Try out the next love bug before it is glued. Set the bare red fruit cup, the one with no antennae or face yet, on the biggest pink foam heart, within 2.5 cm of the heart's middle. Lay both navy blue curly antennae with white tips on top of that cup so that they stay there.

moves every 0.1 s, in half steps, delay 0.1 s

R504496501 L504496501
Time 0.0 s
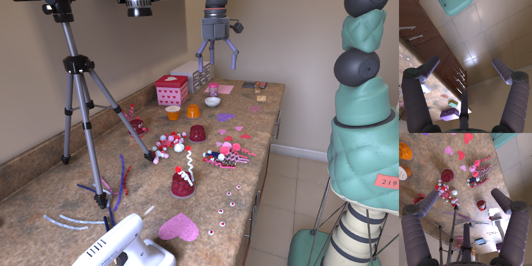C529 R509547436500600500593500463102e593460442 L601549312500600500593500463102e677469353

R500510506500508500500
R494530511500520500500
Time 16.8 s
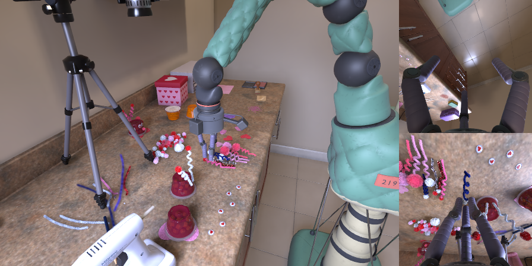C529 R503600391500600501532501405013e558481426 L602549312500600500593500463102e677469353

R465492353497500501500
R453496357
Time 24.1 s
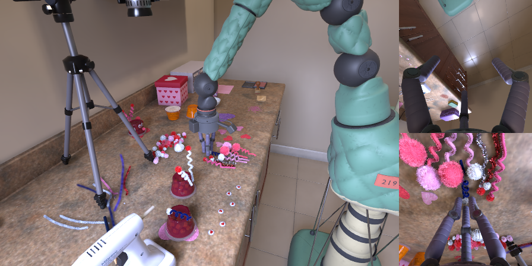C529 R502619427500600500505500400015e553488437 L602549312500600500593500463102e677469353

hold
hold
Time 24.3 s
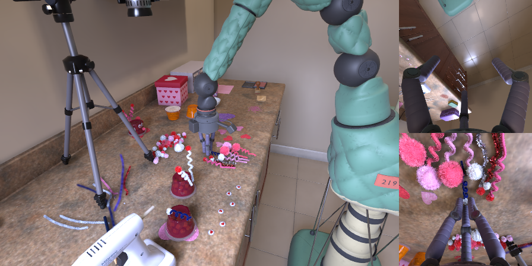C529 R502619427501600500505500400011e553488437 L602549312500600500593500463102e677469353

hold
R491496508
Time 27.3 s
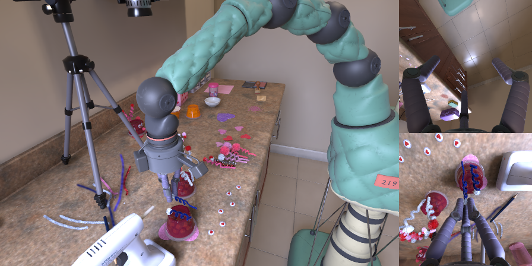C529 R477601353500600500495500400010e541504401 L601549312500600500593500463102e677469353

hold
hold
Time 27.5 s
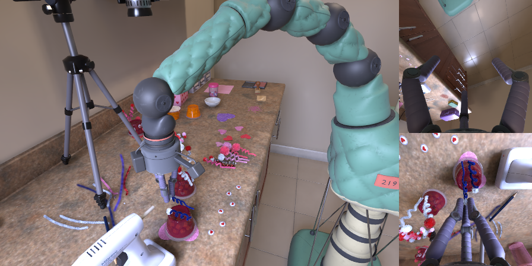C529 R476601353500600500495500400010e541505401 L602549312500600500593500463102e677469353

hold
R502510501
R502522501
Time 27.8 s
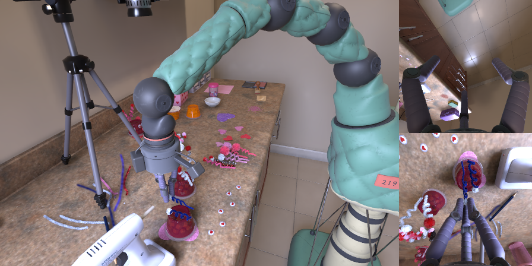C529 R476601353500600500495500400010e541505401 L602549312500600500593500463102e677469353

R502526501
R501522503500500500505
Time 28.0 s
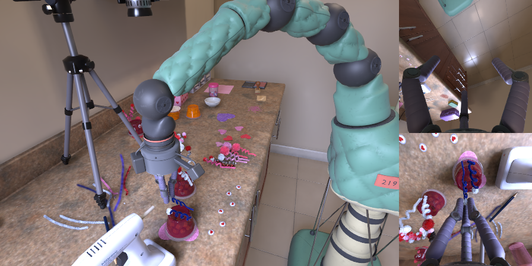C529 R476603353500600500495500400010e541506401 L602549312500600500593500463102e677469353

hold
hold
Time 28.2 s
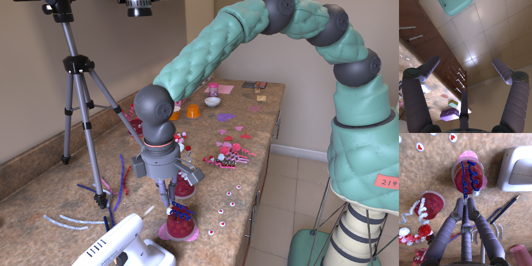C529 R476605353500600500495500400010e540507401 L601549312500600500593500463102e677469353

R504498501
R504498501499500502505
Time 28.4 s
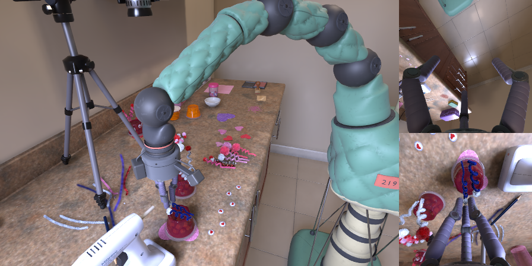C529 R476606353500600500495500400015e540507401 L601549312500600500593500463102e677469353

hold
hold
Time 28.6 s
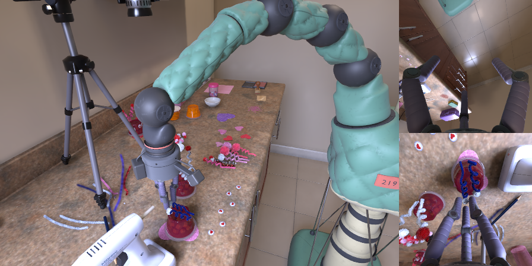C529 R476606353500600500495500400020e540507401 L602549312500600500593500463102e677469353

hold
hold
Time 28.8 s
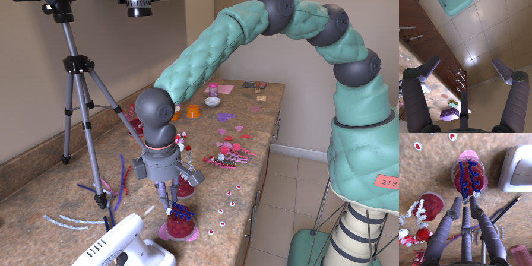C529 R476606353499600500495500400020e540507401 L602549312500600500593500463102e677469353

R499476504
R496456505
R496436505
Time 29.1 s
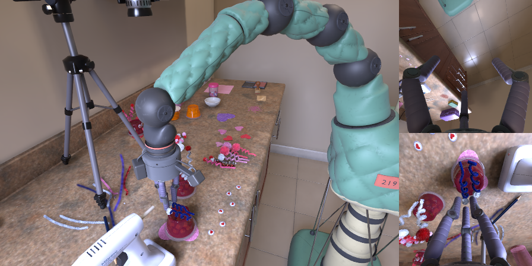C529 R476605353499600500495500400020e541506401 L601549312500600500593500463102e677469353

R501428504500500500512
R515418498
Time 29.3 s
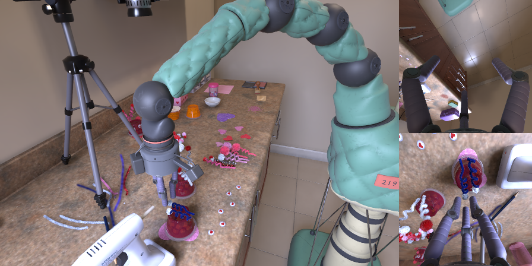C529 R475600354499600500495500400020e542504402 L601549312500600500593500463102e677469353

R532410491501500498540
R552406483500500500540
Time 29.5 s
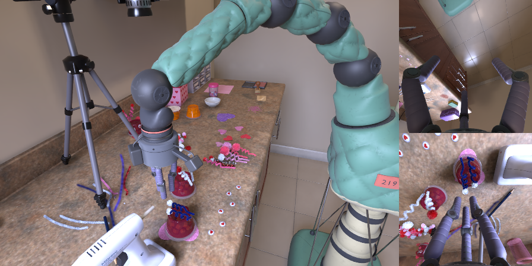C529 R476594353499600500495500400020e543500403 L601549312500600500593500463102e677469353

R563408478500500500540
R561424479500500500540
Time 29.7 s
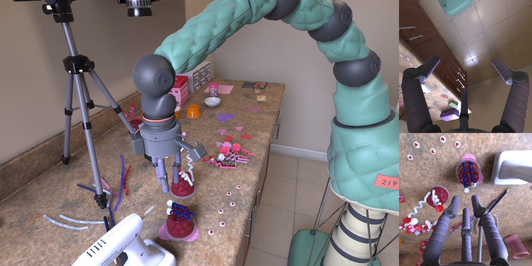C529 R480587352499600500495500400046e547495404 L601549312500600500593500463102e677469353

R549442484500500500540
R532464491501500498540
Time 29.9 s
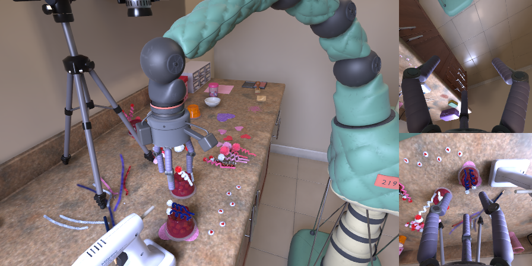C529 R485581350499600500495500400061e550491404 L602549312500600500593500463102e677469353

R516480495501500498537
R509490499
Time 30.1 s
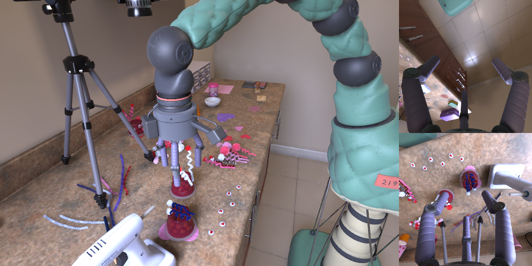C529 R486579349499600500495500400080e550490404 L602549312500600500593500463102e677469353

R504494499500500500500
hold
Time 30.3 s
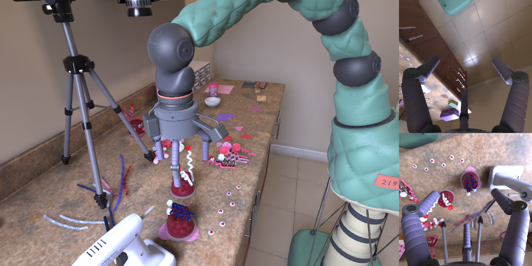C529 R487578349500600500495500400102e550490404 L601549312500600500593500463102e677469353

hold
hold
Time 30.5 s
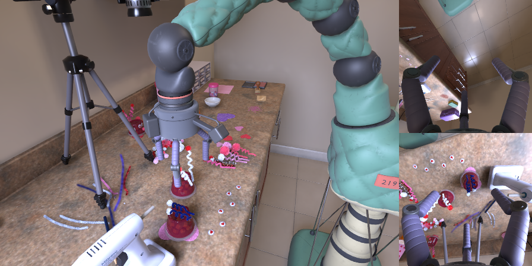C529 R487578349500600500495500400102e550490404 L601549312500600500593500463102e677469353

R503496503
hold
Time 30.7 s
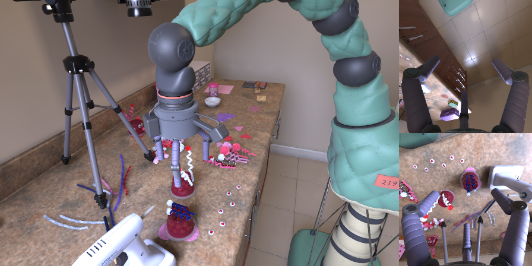C529 R487578349500600500495500400102e551490404 L602549312500600500593500463102e677469353

hold
hold
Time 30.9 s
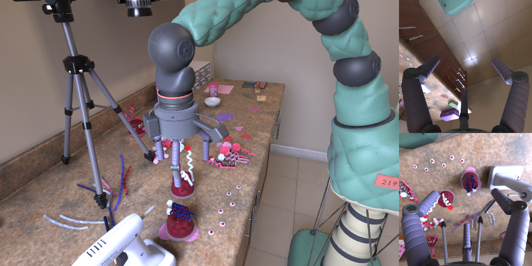C529 R487578349500600500495500400102e551490404 L601549312500600500593500463102e677469353

hold
hold
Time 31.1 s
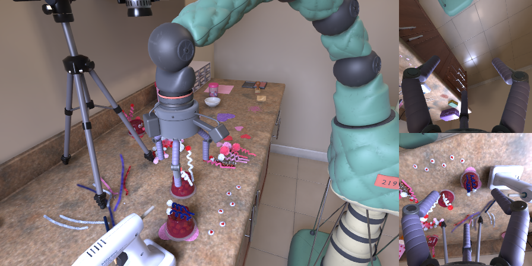C529 R487578349500600500495500400102e551490404 L602549312500600500593500463102e677469353

hold
hold
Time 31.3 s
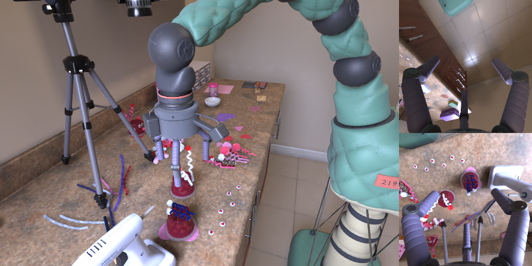C529 R487578349500600500495500400102e551490404 L602549312500600500593500463102e677469353

done
